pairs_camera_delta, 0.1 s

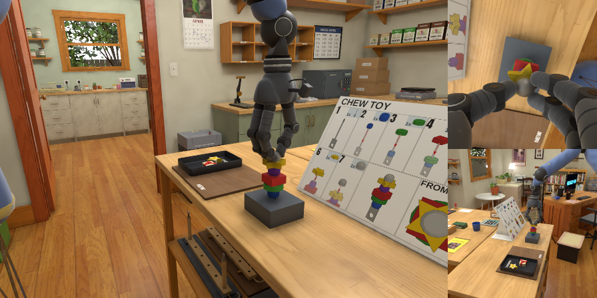R 120 3 662, 2 96 28, -79 19 -58, 15, tips 0 -19 176, 15 19 177, -15 18 177. Base. Camera 354, -2 -96 -28

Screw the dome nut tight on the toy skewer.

position x=+0 y=+1 z=-1 rotation rx=+0.4 ry=+24.2 rz=+7.1 grip=-15 thumb thumb_x=+0 thumb_y=+18 thumb_z=-8 index index_x=+0 index_y=-14 index_z=-6 middle middle_x=+0 middle_y=-14 middle_z=-5 | base forward=+0 left=+0 turn_left=+0.0
